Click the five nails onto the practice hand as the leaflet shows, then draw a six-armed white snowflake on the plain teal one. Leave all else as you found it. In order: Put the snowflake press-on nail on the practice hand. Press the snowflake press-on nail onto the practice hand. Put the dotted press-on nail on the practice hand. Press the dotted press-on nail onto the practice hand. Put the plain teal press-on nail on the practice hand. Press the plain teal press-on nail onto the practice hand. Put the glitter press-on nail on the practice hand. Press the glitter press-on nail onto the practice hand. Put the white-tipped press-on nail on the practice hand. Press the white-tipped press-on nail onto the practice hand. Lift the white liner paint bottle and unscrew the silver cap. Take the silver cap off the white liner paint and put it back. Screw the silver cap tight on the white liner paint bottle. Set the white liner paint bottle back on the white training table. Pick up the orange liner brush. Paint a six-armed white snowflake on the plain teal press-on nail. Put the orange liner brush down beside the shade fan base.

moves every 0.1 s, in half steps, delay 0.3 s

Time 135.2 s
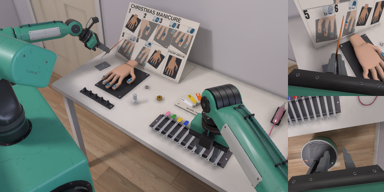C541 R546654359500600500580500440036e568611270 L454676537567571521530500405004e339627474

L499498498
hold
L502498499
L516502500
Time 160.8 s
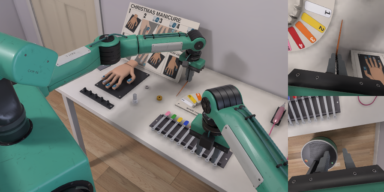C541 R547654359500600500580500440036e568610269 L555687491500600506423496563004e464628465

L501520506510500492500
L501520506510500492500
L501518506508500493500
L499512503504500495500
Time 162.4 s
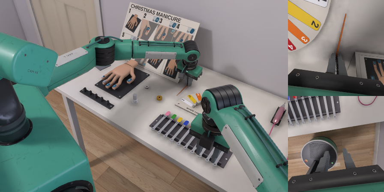C541 R546654359500600500580500440036e568610269 L556695494511598518423497564004e458633469

hold
L497498499500500500500
hold
hold
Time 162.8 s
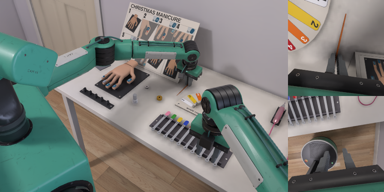C541 R546654359500600500580500440036e568610269 L556695494511598518422497563014e458633469

hold
L496488497
L493470492
L488450486498500501540
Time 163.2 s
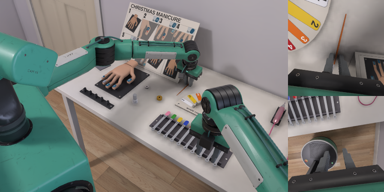C541 R547654359500600500580500440036e568610269 L556695494511598518422497563014e458633469

L479438475496500502540e486466512
L470430462493500504540
L460420451489500506519
L456414444488500507500
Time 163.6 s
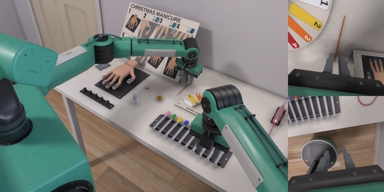C541 R547654359500600500580500440036e568610269 L555690493510598518422497563019e457630470

L454412441488500507500
L459422445489500506500
L466438459491500505500e483474507
L477462474e490478503
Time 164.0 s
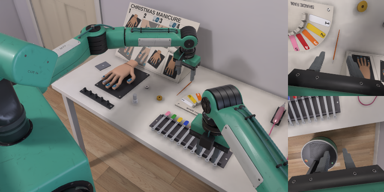C541 R546654359500600500580500440036e568611269 L548674483508599512422498563060e450622475

L489482488496500502500e497490499
hold
L499498498
hold
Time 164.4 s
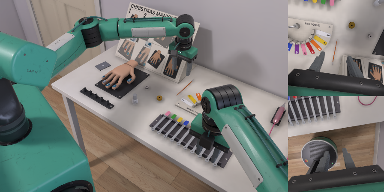C541 R546654359500600500580500440036e568610269 L541661474505600507423500563060e446616477

hold
hold
hold
hold
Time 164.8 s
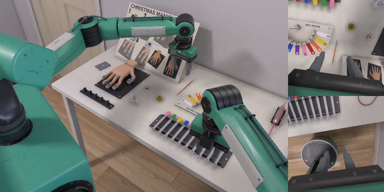C541 R547654359500600500580500440036e568610269 L541661474504600506423500563060e446616477

hold
hold
hold
hold
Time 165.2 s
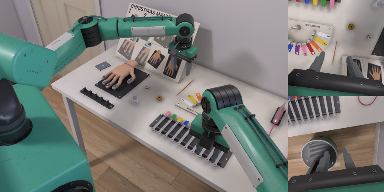C541 R546654359500600500580500440036e568610269 L541661474504600506423500563060e446616477

hold
hold
hold
hold
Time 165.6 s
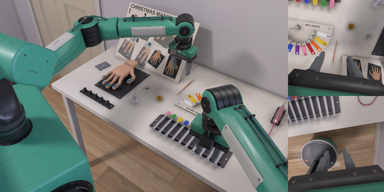C541 R546654359500600500580500440036e568610269 L541661474504600506423500563060e446616477

hold
hold
hold
hold
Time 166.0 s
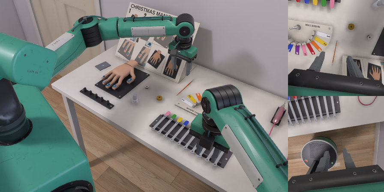C541 R546654359500600500580500440036e568610269 L541661474504600506423500563060e446616477

done
